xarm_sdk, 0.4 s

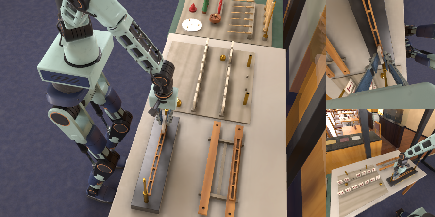R 397 -151 89, 0 9 -100, -100 -2 -1, 19. Base. Camera 565 -934 1145, -14 62 -77, 98 22 0
arm.set_servo_cartesian([397.0, -150.5, 89.2, -179.7, 5.0, -88.9])
arm.set_gripper_position(120)
base.move(0.0, 0.0, 0.0)

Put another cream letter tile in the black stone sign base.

arm.set_servo_cartesian([396.9, -150.3, 93.9, -179.6, 5.0, -88.8])
arm.set_gripper_position(160)
